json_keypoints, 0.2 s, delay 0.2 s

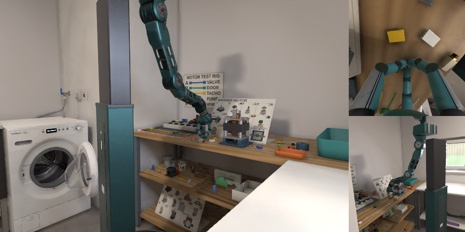R 505 141 17, 0 0 -100, -99 -11 0, 6, tips 0 -10 152, 10 6 152, -10 6 152. Base. Camera -371 -970 296, 50 86 -10, 86 -50 0
{"arm": {"points": [504.6, 140.9, 137.3, 517.9, 142.3, 17.4, 492.2, 139.5, 17.3], "thumb": [0.0, -10.3, 152.2], "index": [10.1, 5.8, 152.2], "middle": [-10.1, 5.8, 152.0]}, "base": [0.0, 0.0, 0.000]}

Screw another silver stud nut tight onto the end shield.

{"arm": {"points": [510.9, 137.3, 174.4, 521.4, 138.1, 54.5, 501.5, 136.3, 54.4], "thumb": [0.0, -5.0, 149.3], "index": [3.7, 2.2, 148.7], "middle": [-3.8, 2.2, 148.4]}}
